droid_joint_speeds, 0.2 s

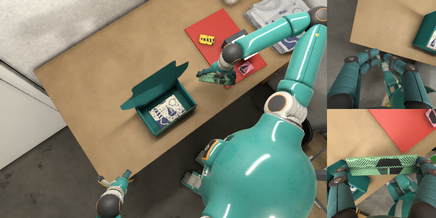R joints 53 102 -42 141 -89 74 32, 308 -315 107, 3 2 -100, -90 -44 -3, 126, tips 0 -80 142, 12 83 140, -12 83 141. L joints 95 103 -82 134 -81 58 -41, 382 270 150, 18 -25 -95, -6 -97 24, 10, tips 0 14 145, 12 -13 147, -12 -12 147. Torso joints 449. Base. Camera 271 154 1112, 14 -21 -97, -82 -57 0

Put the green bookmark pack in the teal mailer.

[0.74, -0.95, -0.26, 0.01, -0.12, 0.72, -0.55, 0.00, 0.000, 0.000, 0.000, 0.000, 0.000, 0.000, 0.000, 0.000, 0.000, 0.10, 0.01, -0.11, 0.00, 0.00, -0.01, -0.01, 0.92, 0.000, 0.000, 0.000, 0.000, 0.000, 0.000, 0.000, 0.000, 0.000, -0.001, 0.000, 0.000, 0.00]
